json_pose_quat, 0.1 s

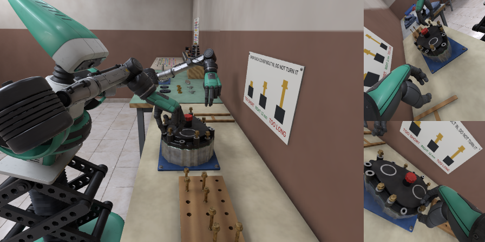R 473 -105 130, 5 0 -100, 100 0 5, 25, tips 15 27 125, 24 67 125, 6 67 126, -10 40 66, -21 39 60. L 647 225 119, -1 2 -100, 0 100 2, 30, tips 15 -24 124, 24 -69 125, 6 -69 125, -10 -40 66, -21 -39 60. Base. Camera 485 -762 429, 4 92 -38, 100 -4 1
{"right": {"position": [0.473, -0.105, 0.130], "rotation": [0.017, 0.708, 0.706, 0.015], "gripper": 0.025, "thumb": [0.015, 0.027, 0.125], "index": [0.024, 0.067, 0.125], "middle": [0.006, 0.067, 0.126], "ring": [-0.010, 0.040, 0.066], "little": [-0.021, 0.039, 0.060]}, "left": {"position": [0.647, 0.225, 0.119], "rotation": [0.004, -0.002, -1.000, -0.009], "gripper": 0.030, "thumb": [0.015, -0.024, 0.124], "index": [0.024, -0.069, 0.125], "middle": [0.006, -0.069, 0.125], "ring": [-0.010, -0.040, 0.066], "little": [-0.021, -0.039, 0.060]}, "base": [0.000, 0.000, 0.000]}

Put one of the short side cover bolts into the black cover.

{"right": {"gripper": 0.024, "index": [0.024, 0.066, 0.126]}, "left": {"position": [0.647, 0.226, 0.119], "thumb": [0.015, -0.025, 0.124], "ring": [-0.010, -0.041, 0.066], "little": [-0.021, -0.039, 0.059]}}
